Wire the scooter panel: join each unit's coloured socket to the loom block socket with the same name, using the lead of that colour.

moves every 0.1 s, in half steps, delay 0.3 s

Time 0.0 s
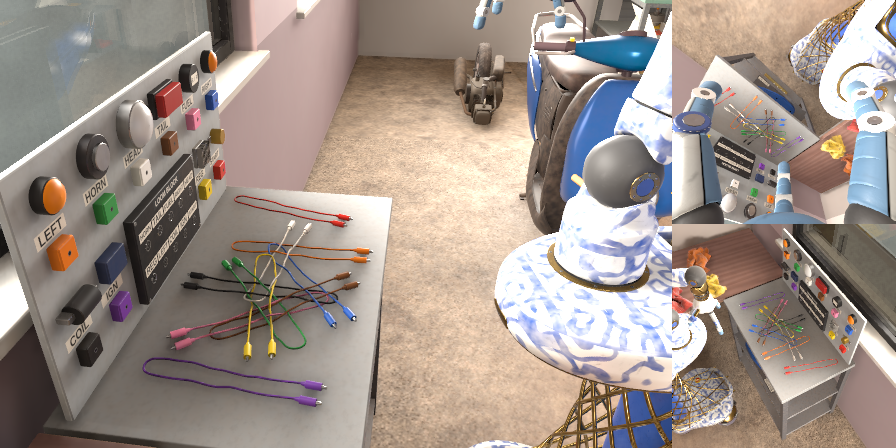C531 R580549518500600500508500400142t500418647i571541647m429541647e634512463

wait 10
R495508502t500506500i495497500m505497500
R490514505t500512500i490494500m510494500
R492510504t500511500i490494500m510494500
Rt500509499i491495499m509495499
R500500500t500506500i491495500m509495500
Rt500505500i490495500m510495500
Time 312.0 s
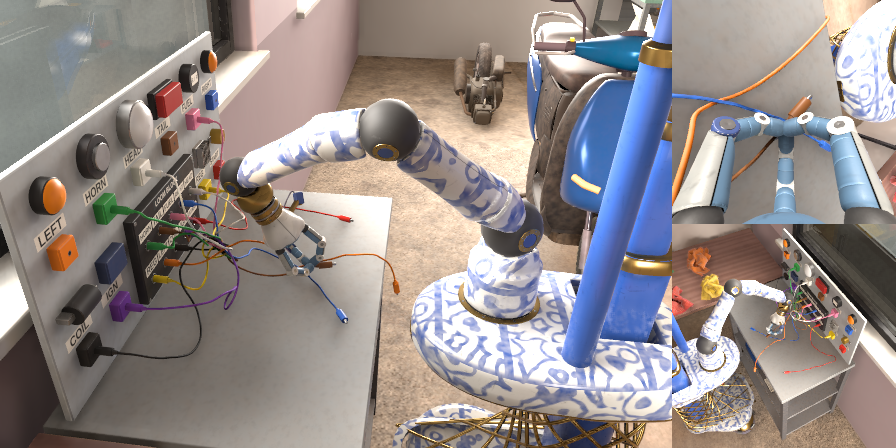C531 R491671499553585504548474416000t500493633i506503632m495506633e523581464

R474488478505566504500t500507495i492496494m508493493
R470490472506576502500
R468494472505578498500t500509494i490495492m509492491e483516511
R468502472502576494500t500510493i489494491m511491490e482520509
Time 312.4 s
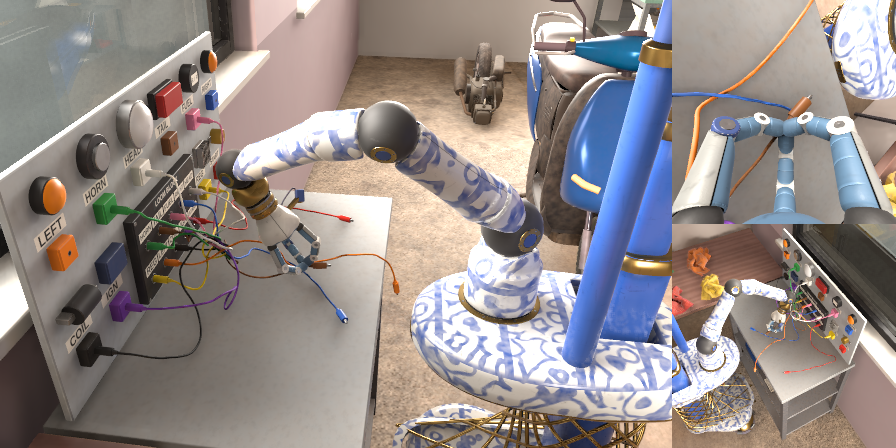C531 R486668495550587493525478406000t500493633i506503632m495506633e522583465

R469514474500566494500t500511492i487493489m512490488e482522509
R474524478498550493500t500512491i486492488m514489486
R484530486499526496500t500513490i485492486m515488485
R494530494t500511492i487493489m513489487
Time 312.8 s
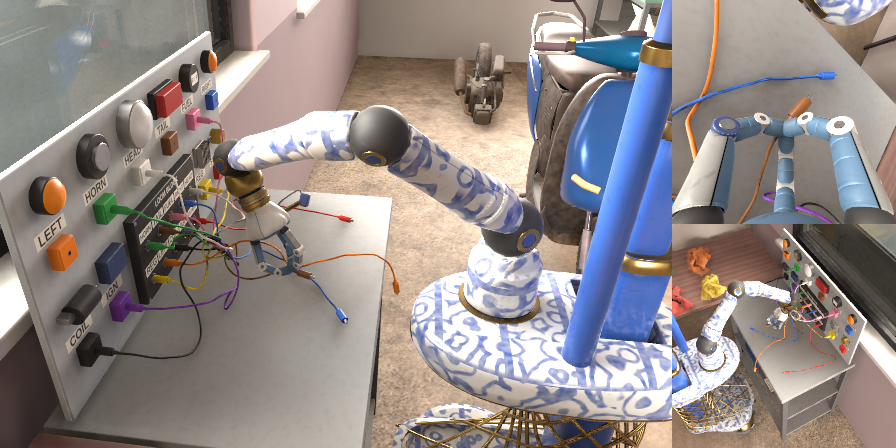C531 R479668488541586470471481406000t500494633i506503632m495506633e518587467

R500530500499502502500t500508495i491495493m509492492
R502532501t500507496i493496495m507493494
R500528500m507493493
R500520500
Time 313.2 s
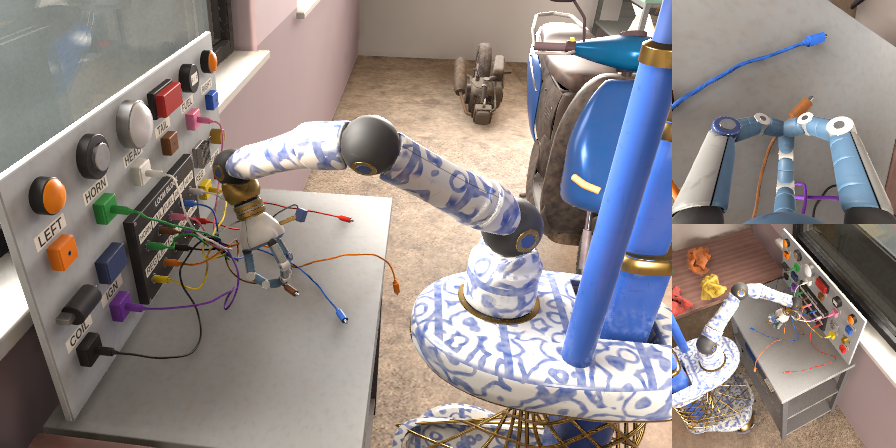C531 R476674485538585463455482413000t500494633i505503632m495506633e516590468

R500512500t500503497i496498496m503495495
R500504500t500496498i503502498m497499497
Rt500492499i507504500m493501499
Rt500492500i507504501m492502500
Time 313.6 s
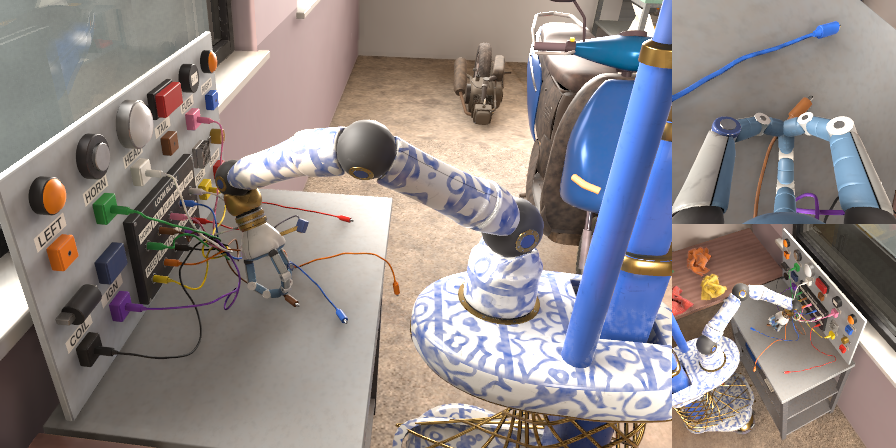C531 R476679485537585463454482413000t500494633i506503633m495506634e514592468

hold
hold
Rm499501501
hold
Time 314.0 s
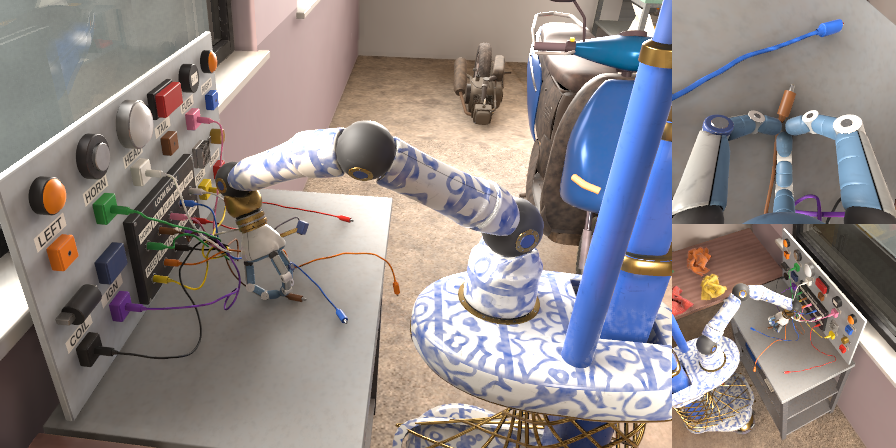C531 R476679485537585463455482413012t500486633i512506632m488507632e514592468

hold
hold
R500494500
R500488500
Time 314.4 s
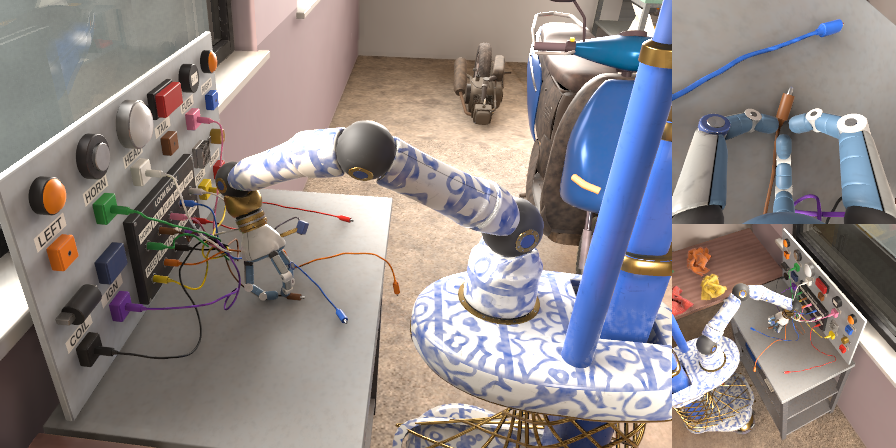C531 R476679485537585463455482413015t500484633i514507633m486508633e514592468

R499478502497500501500
R497472503494502504500e508486503
R494470506493504508500
R494474506492504510500
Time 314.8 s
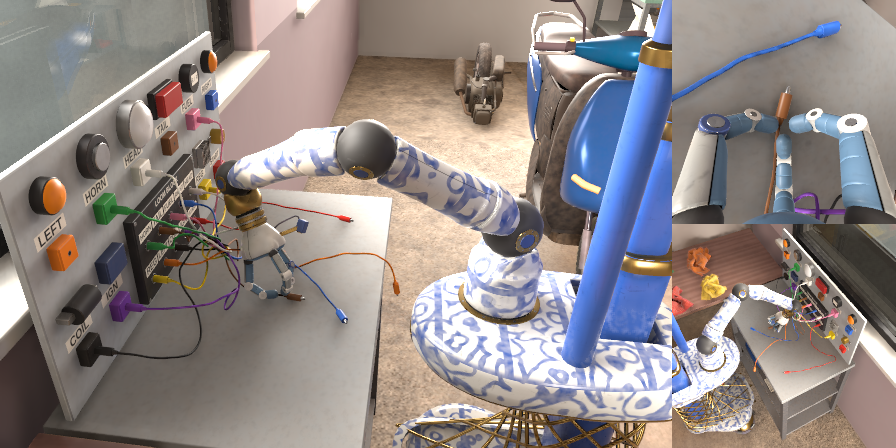C531 R476678485537585463454482413015t500484633i514507633m486508633e515591468

R493482508494502506500
R494492506
R495498502497500501500
hold
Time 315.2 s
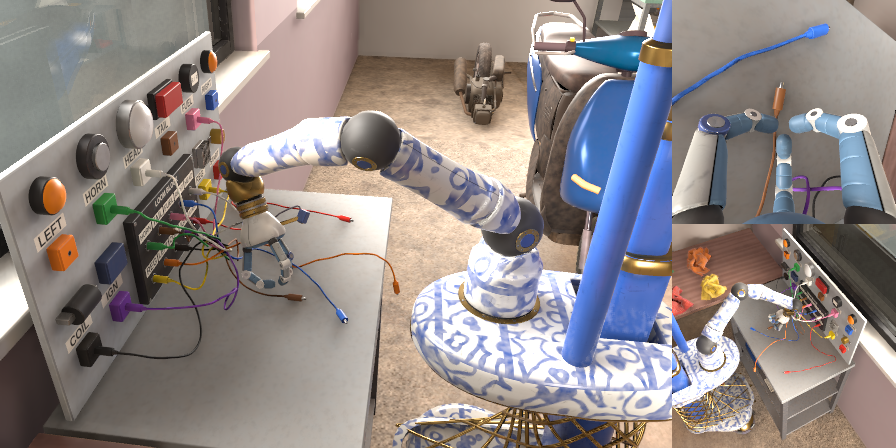C531 R475672486531585458454475415015t500484633i514507633m486508633e517587470

hold
hold
hold
hold
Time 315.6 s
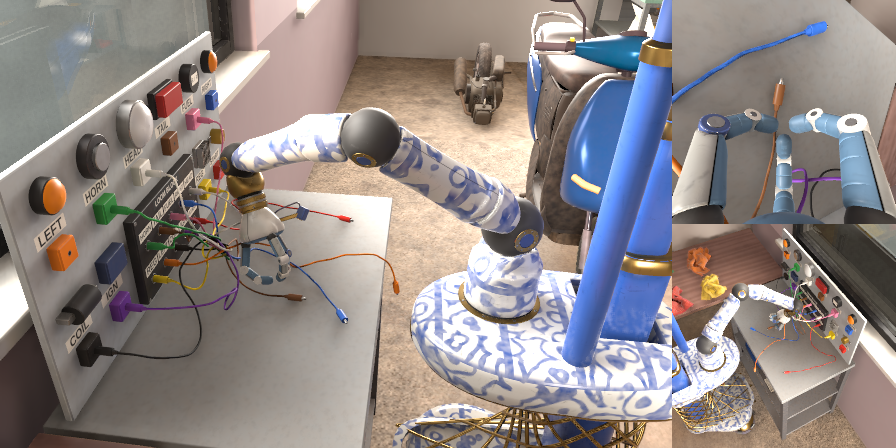C531 R474671487531585456454473415015t500484633i514507633m486508633e517587471

hold
hold
hold
R503504497502484501500
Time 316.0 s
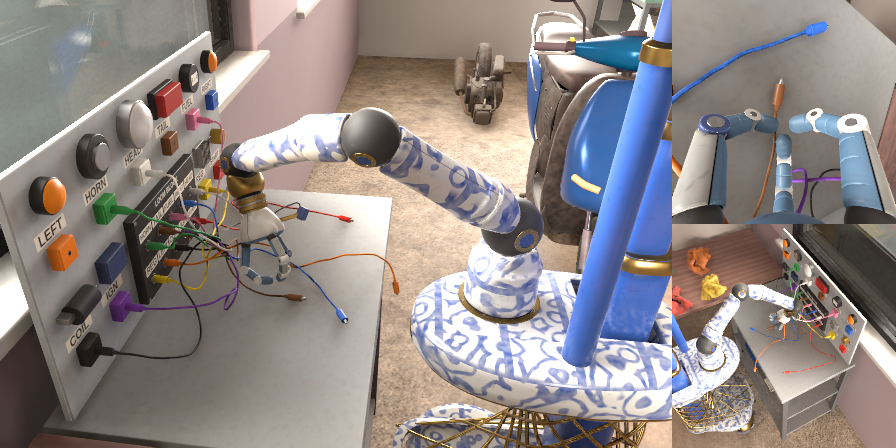C531 R474671487531585456454473415015t500484633i514507633m486508633e517587471

R509512493504466501500
R511518487502446501500
R513522488501434498500e490524473
R512526489501442498500e491524471
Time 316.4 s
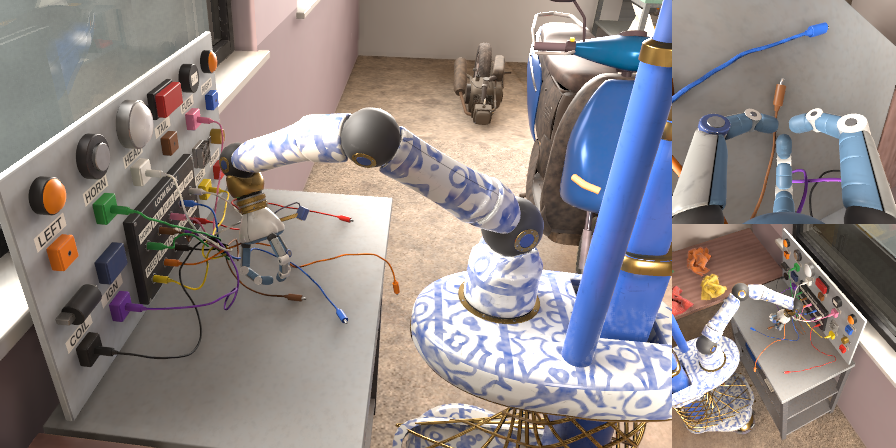C531 R474672486534585460461473412015t500484633i514507633m486508633e516588470

R510528491501460498500
R506526496501480498500
R501524498t500503500i497499500m503498500
R500516500500500500500t500505500i495498500m505497500
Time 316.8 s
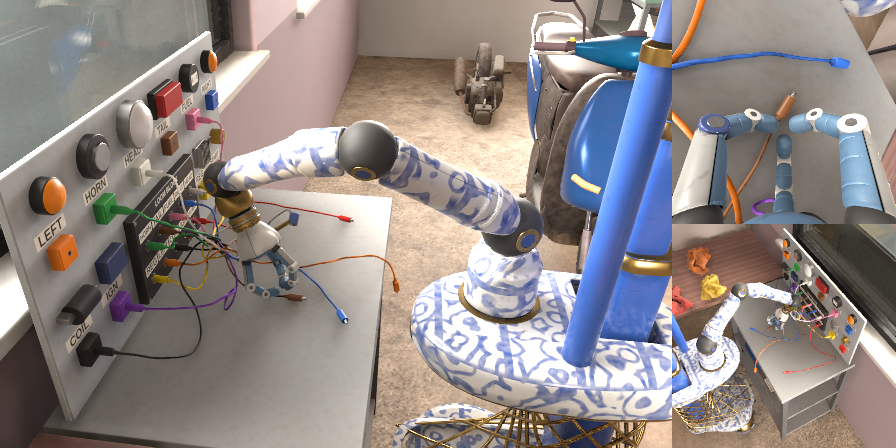C531 R477676485546585475496474404015t500484633i514507633m486508633e515591466

R500514500t500505500i500500501
R500516500t500505500m505497500
Rt500499500i500500501m505497500
R501514498i501500501m505497499
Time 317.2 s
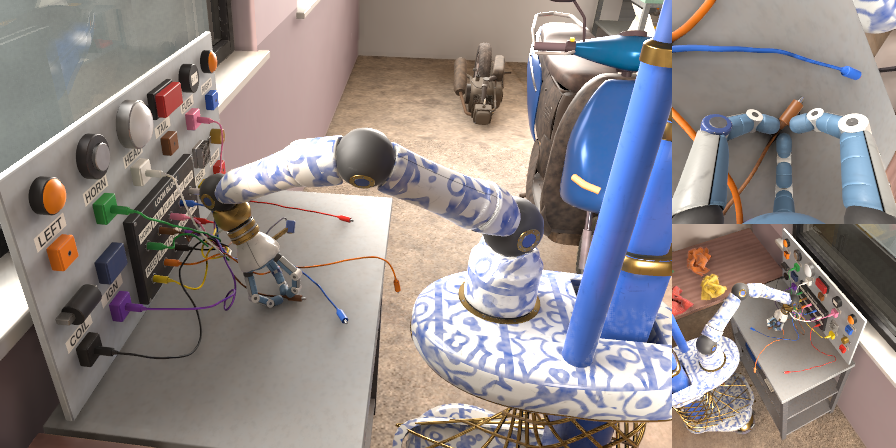C531 R478680484549585479504474404011t500488633i514508632m489506633e514594465

Rm505496499
Ri501501501m505496499
Rt500503498i497498499m505496495
R503504499i496498499
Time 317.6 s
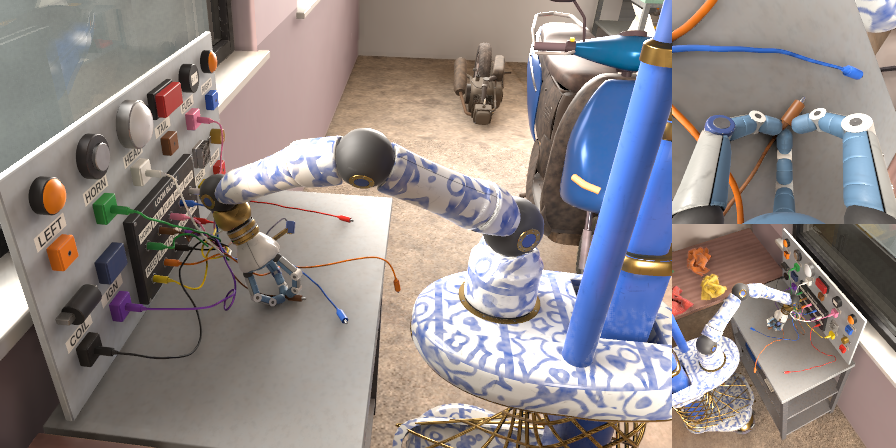C531 R478681484549585479504474404009t500489632i516509631m494505633e514594465

R503496499t500503499
R503486499m503497496
R502478501
R500472500t500504498i498499500m504496496
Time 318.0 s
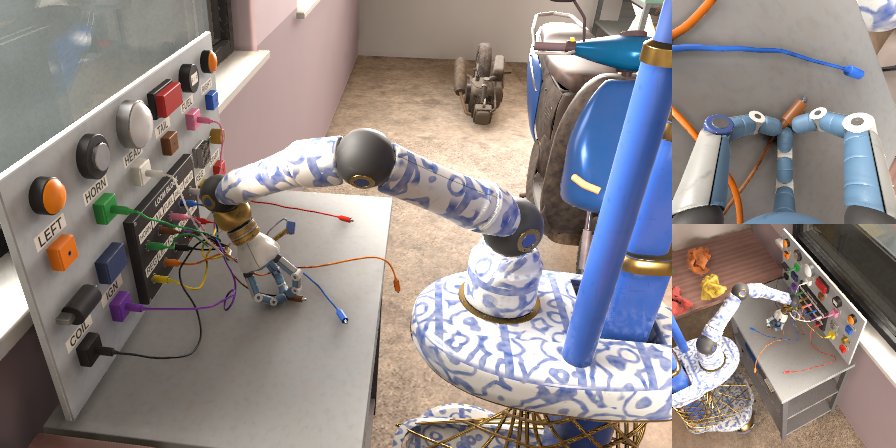C531 R478681484549585480504474403007t500489632i515508630m496504633e514593465

R498470499t500504498i498499500m505495496
R500470500t500505498i497499499m506494495
R500472500t500505497i497498498m507494494
R500480500t500506497m507493494e504496495
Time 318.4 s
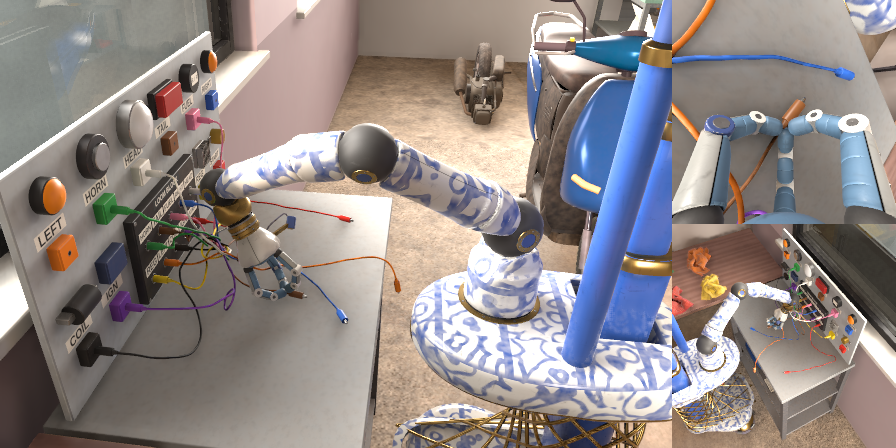C531 R478677484549585479504474404005t500489632i512507630m496505632e515591465

Ri498499499
hold
Rm508493494
Ri498499499
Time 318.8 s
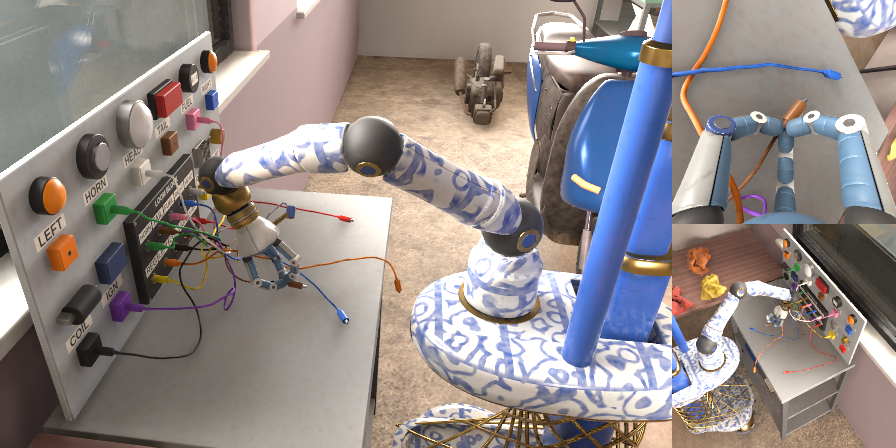C531 R478671484549585479504474404002t500490632i510506629m496505633e517589465

hold
Rt500506496
hold
Ri497499499
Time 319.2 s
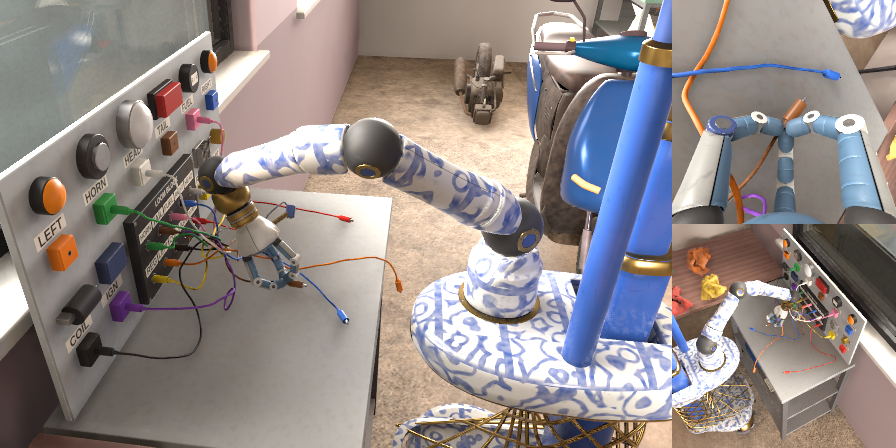C531 R478671484549585479504474404002t500490632i510506629m496505633e517589465

hold
hold
hold
hold
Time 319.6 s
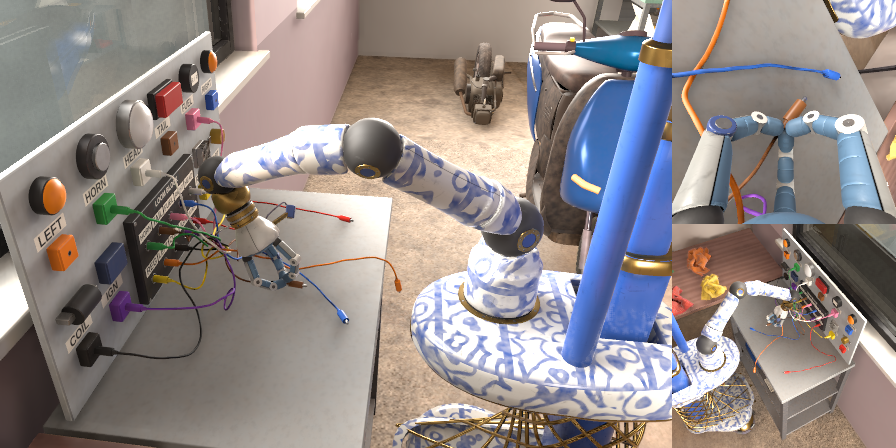C531 R478671484549585479504474404002t500491633i510505629m496505633e517589465

hold
hold
hold
hold
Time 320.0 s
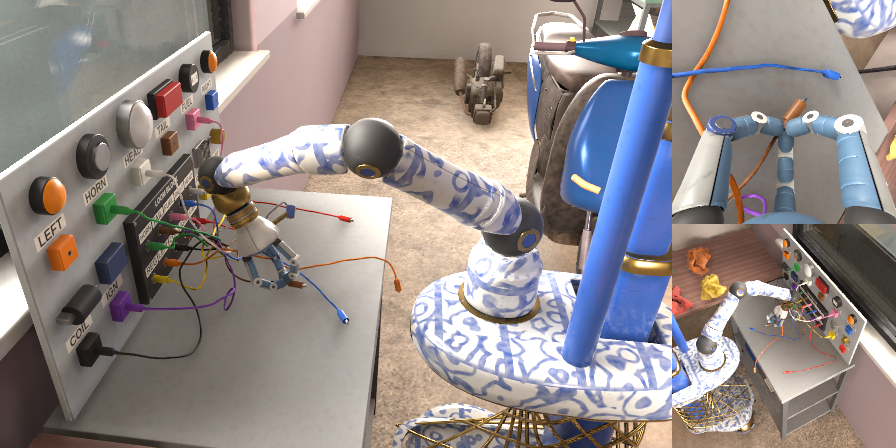C531 R478671484549585479504474404002t500491633i510505630m496505633e517589465

hold
hold
hold
hold
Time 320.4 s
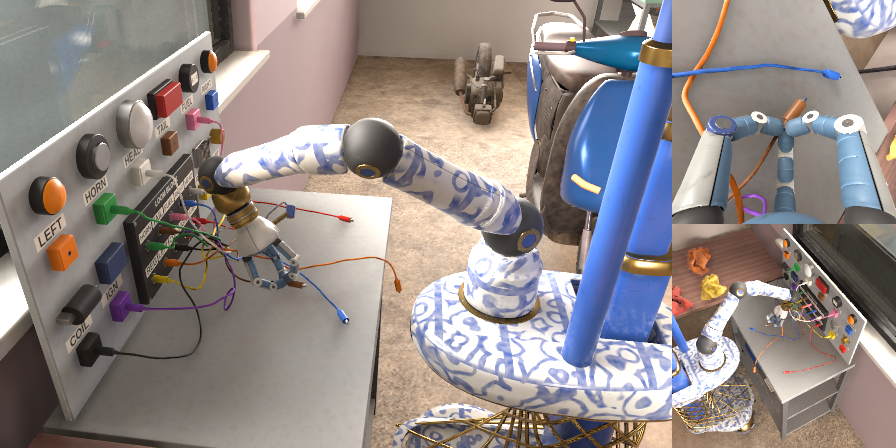C531 R478671484549585479504474404002t500491633i510505630m496505633e517589465

hold
R513488498t500507496i497498498m509492492
R524472498502502501500
R526450505506514502500
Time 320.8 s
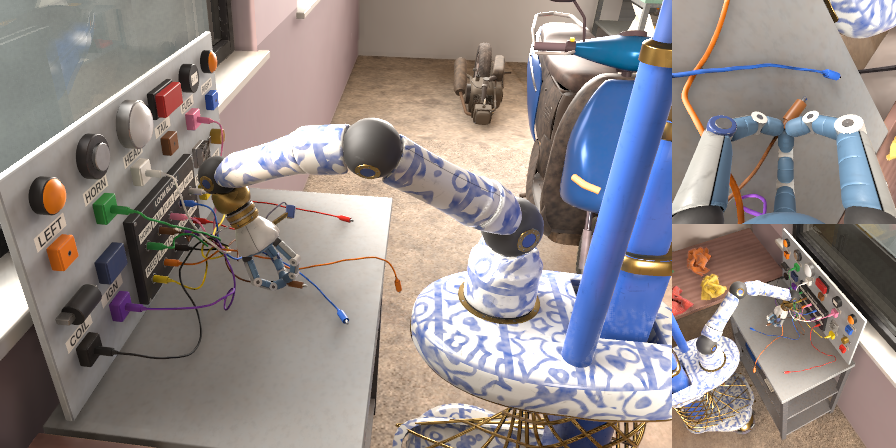C531 R478671484549585479504474404002t500491633i510505630m496505633e517589465

R518434510513528505500i496498498m510492492
R512430515519544507500e543456492
R509438516523556506500t500508495i495498497m511491491
R504444518523564506500
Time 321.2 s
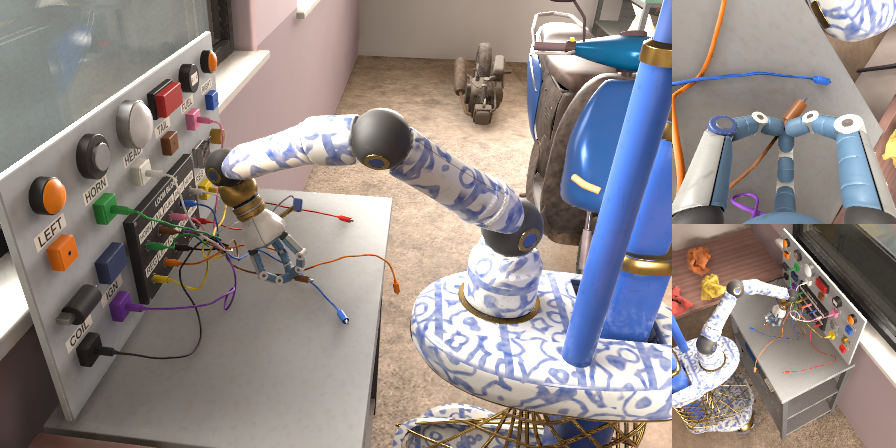C531 R482664485546586479498477403002t500491633i510505630m496505634e523581464

R498446523523568508500t500510494i493497495m513490489
R494448523518568509500t500511492i492496493m515489486e533474497
R489450524516568508500t500512491i490495492m516487484e527482495
R484452526513568507500t500513490i488494491m518486483e520486498
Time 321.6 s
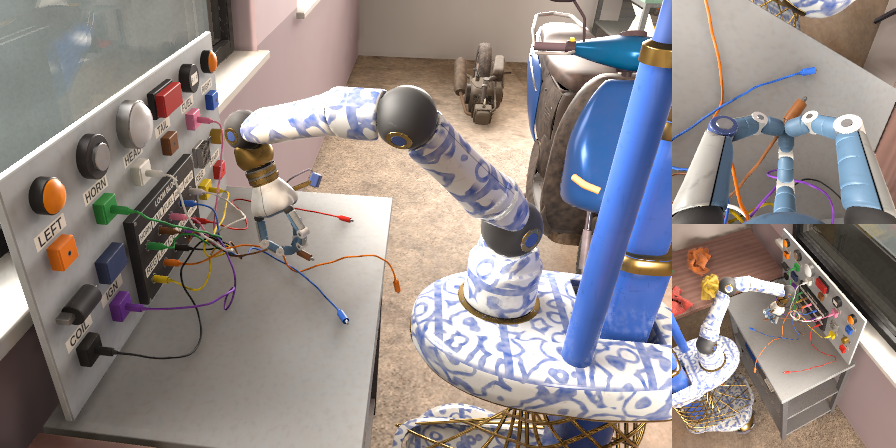C531 R483652488534591477464490407001t500491633i509505630m496505634e530575463

R481452529510568508500t500514489i487494490m520485481e515488501
R476452532506568508500e509492503
R474454531504570508500t500514489m519484480e505494504
R474456531502570507500t500514489i487496490e505496504
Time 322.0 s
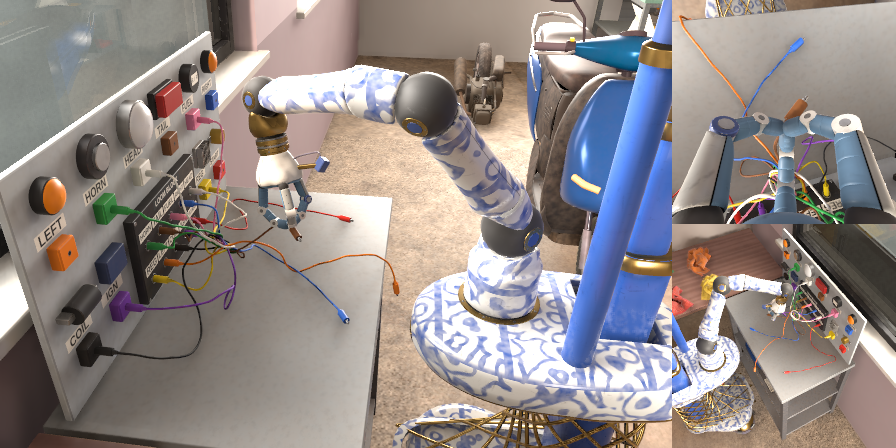C531 R480640494514596476419497441000t500492633i508502629m497506634e537569463

R478458532499570508500t500514489i486496490e505496504
R480460533495570509500m517483481e505494504
R482460534491570507500e505494504
R481462536488570509500e502496505
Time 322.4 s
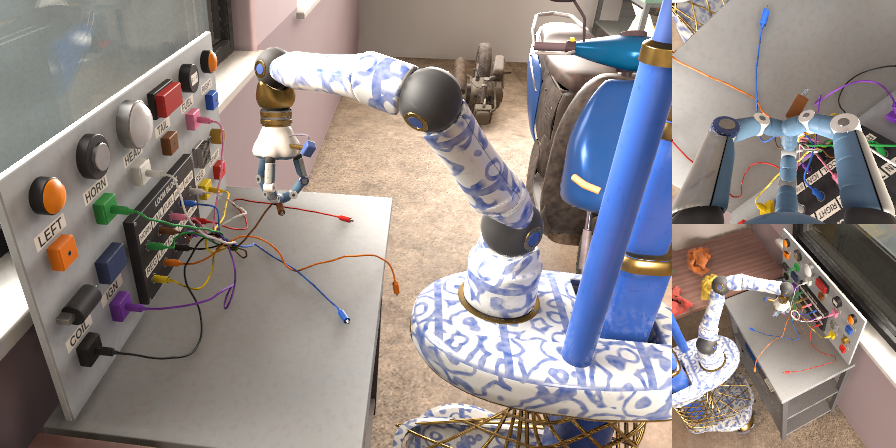C531 R474632499498597475402494482000t500493633i509501629m500507633e538569463

R477466534487568508500t500514489
R473468533484566509500
R471470534482566509500m517483480
R468474531478566509500t500515489e489506507
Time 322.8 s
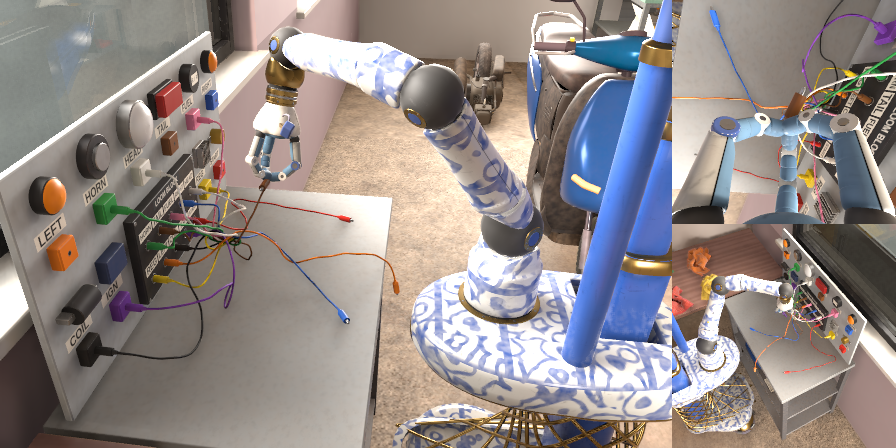C531 R469624507480595475406489533000t500493633i509501630m500507634e539568464

R462480529473566510500e485510505
R457484525471564509500i485496489e485510505
R453488524471562509500t500515488e485510505
R441492522469558510500e478514507
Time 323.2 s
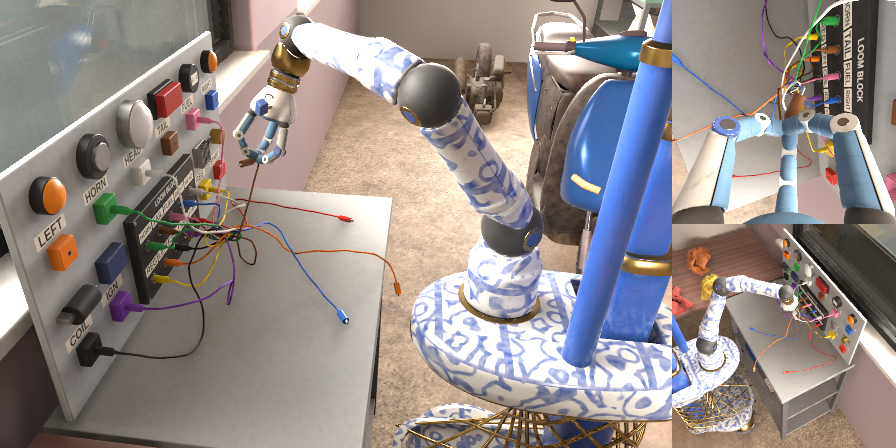C531 R461617515461589477439494579000t500494633i509501630m501507634e536569466

R432494518471550511500e472520513
R429496515480534508500e465526520
R432498512490516503500
R449500507
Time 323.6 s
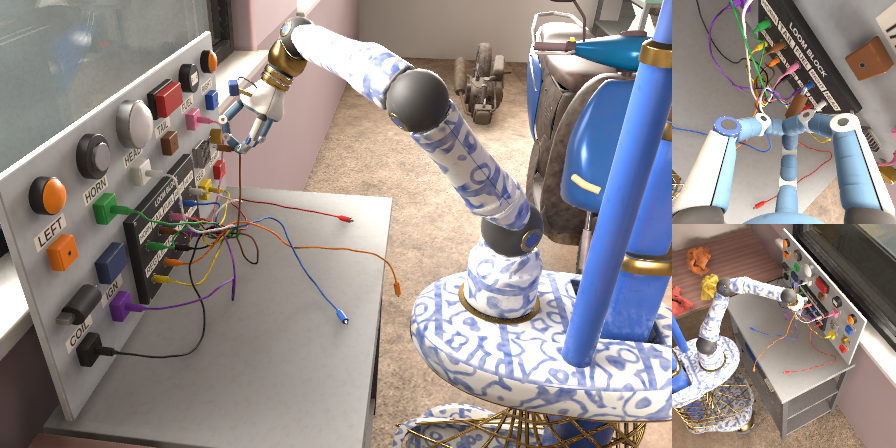C531 R450614519446581478478512597000t500494633i509501630m501508634e531572469

R469500504i485495488
R487498502
hold
hold
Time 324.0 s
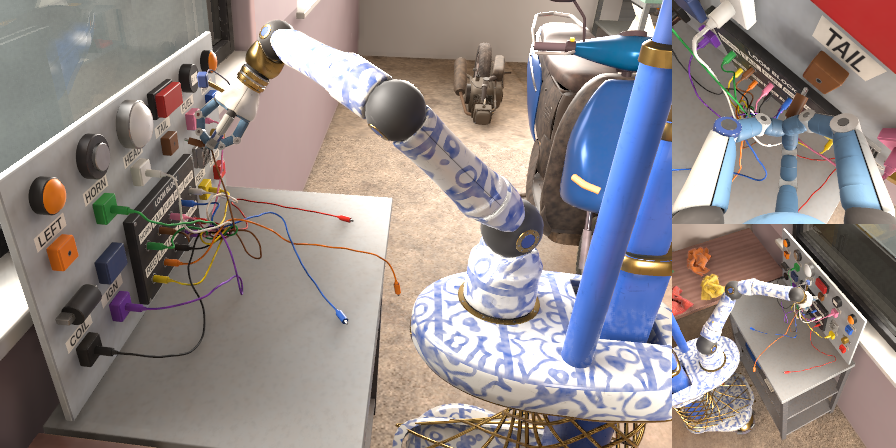C531 R437614522442579479489518598000t500494633i509501630m501508634e525577474

hold
hold
hold
hold
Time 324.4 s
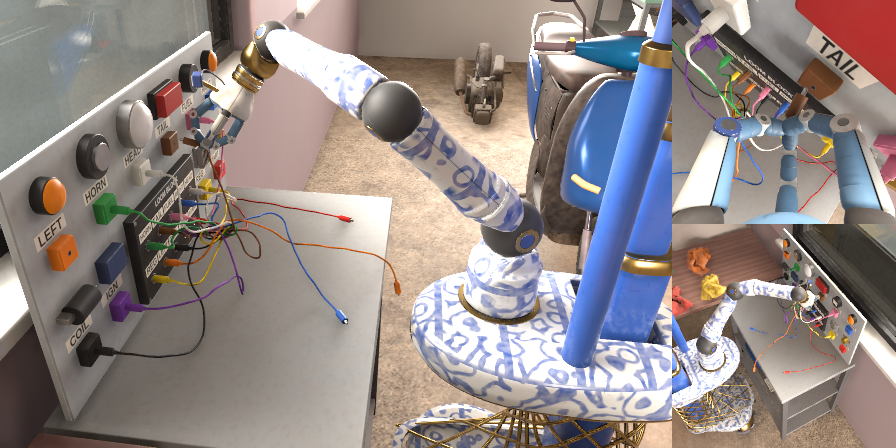C531 R436614522442579479489518598000t500494633i509501630m501508634e525577474

hold
hold
hold
R500498500498502495500
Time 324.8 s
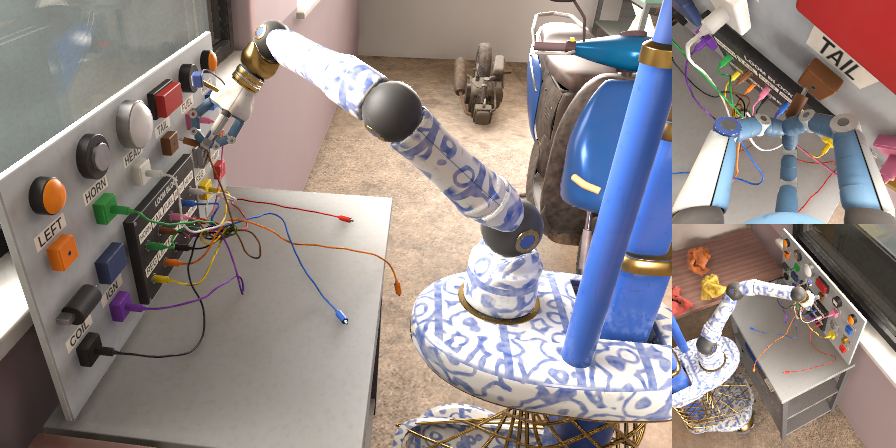C531 R436614522442578479489518598000t500494633i509501630m501508634e525577474

R501496498493506489500
R501496498485512478500
R501496498480516467500
R500498500481518464500
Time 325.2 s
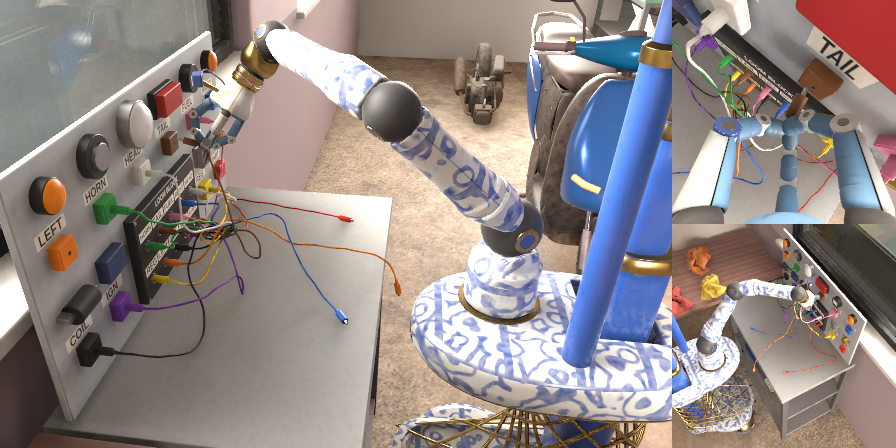C531 R436614522443579479490519598000t500494633i509501630m501508634e525578475

R500498500483516469500
R501498498489512477500
R503498499494508487500
R503498499496504494500
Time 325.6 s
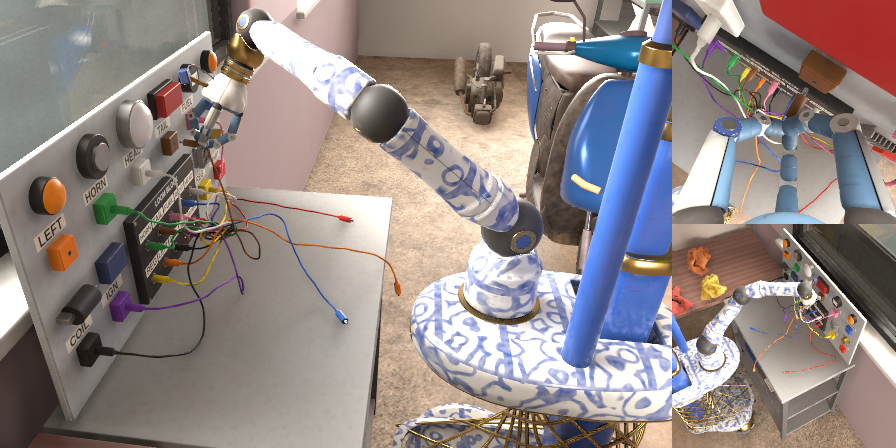C531 R436613521460588474508532594000t500494633i509501630m501508634e519584488

hold
hold
hold
R500498500
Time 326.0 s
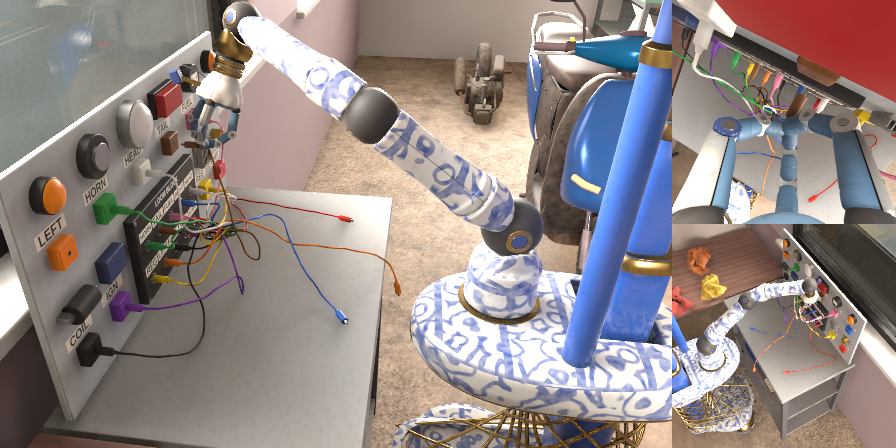C531 R437613521466590472516535592000t500494633i509501630m501508634e518586492

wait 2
R497500501502498501500
R492500504503498503500
R490498503502496505500
R491498501
